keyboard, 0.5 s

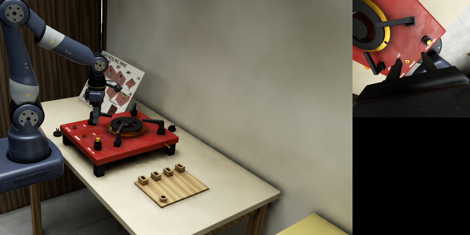R -253 670 1443, 1 100 -1, 4 -1 -100, 54. Base. Camera 870, 4 41 91, 100 -9 0

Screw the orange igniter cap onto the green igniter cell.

> a32 r3 w132 q25
